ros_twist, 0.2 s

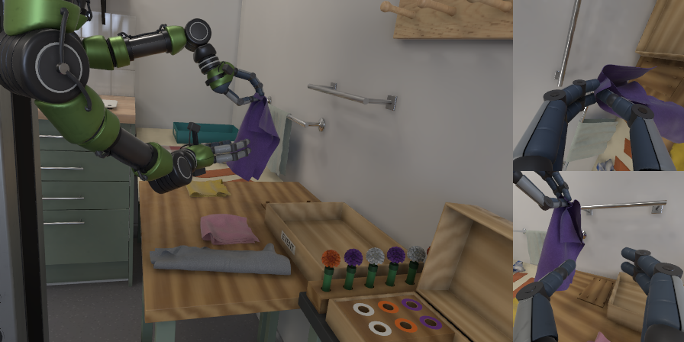R 406 82 221, 89 43 18, 41 -90 14, 66, tips 0 -42 145, 12 41 147, -12 41 147. L 487 225 338, 93 -10 -37, -38 -26 -89, 0, tips 0 5 143, 12 -7 145, -12 -7 145. Camera 199 -919 455, 25 93 -28, 97 -23 10

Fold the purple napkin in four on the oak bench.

right_twist: {linear: {x: 0.019, y: 0.115, z: 0.021}, angular: {x: 0.08, y: -0.06, z: 0.05}}
right_gripper: {position: 0.070}
right_thumb: {thumb_x: 0.000, thumb_y: -0.005, thumb_z: 0.000}
right_index: {index_x: 0.000, index_y: 0.000, index_z: 0.000}
right_middle: {middle_x: 0.000, middle_y: 0.000, middle_z: 0.000}
left_twist: {linear: {x: 0.004, y: -0.002, z: -0.002}, angular: {x: 0.01, y: -0.04, z: 0.17}}
left_gripper: {position: 0.000}
left_thumb: {thumb_x: 0.000, thumb_y: 0.000, thumb_z: 0.000}
left_index: {index_x: 0.000, index_y: 0.000, index_z: 0.000}
left_middle: {middle_x: 0.000, middle_y: 0.000, middle_z: 0.000}
